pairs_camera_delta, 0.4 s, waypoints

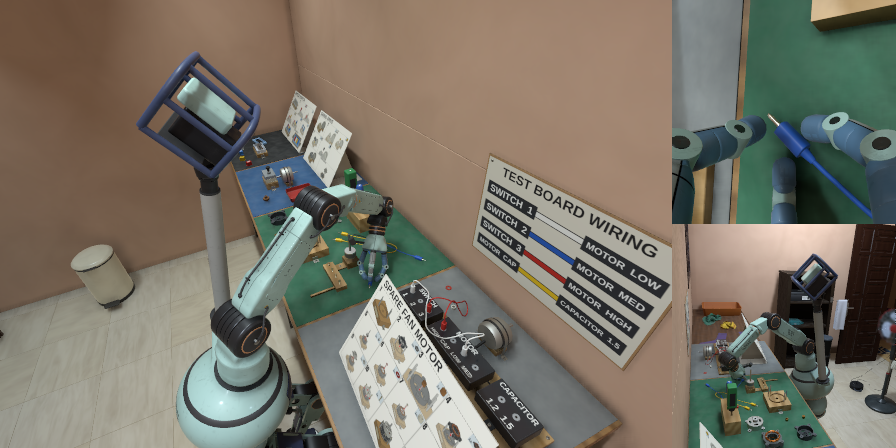R 123 186 1204, -14 99 -4, 17 7 98, 30, tips 0 -23 147, 20 11 147, -20 12 147. Base. Camera 899, -9 -80 -59

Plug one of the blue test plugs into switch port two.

position x=+1 y=+9 z=+5 rotation rx=+0.1 ry=+0.0 rz=-0.1 grip=-1 thumb thumb_x=+0 thumb_y=+2 thumb_z=+0 index index_x=-2 index_y=+0 index_z=+0 middle middle_x=+1 middle_y=+1 middle_z=+0
